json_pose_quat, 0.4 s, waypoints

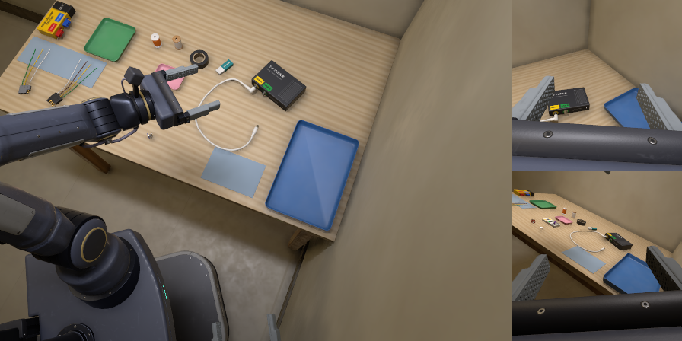R 357 -47 1036, 11 99 -7, 92 -8 39, 110. L 393 443 1124, 93 25 -26, 26 -97 2, 94. Camera 397 18 1792, 8 30 -95, 97 -26 0
{"right": {"position": [0.357, -0.047, 1.036], "rotation": [0.344, -0.438, -0.586, -0.589], "gripper": 0.110}, "left": {"position": [0.393, 0.443, 1.124], "rotation": [0.073, -0.785, -0.109, -0.605], "gripper": 0.094}}

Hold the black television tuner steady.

{"left": {"position": [0.460, 0.492, 1.064], "rotation": [0.085, -0.823, -0.152, -0.541], "gripper": 0.087}}
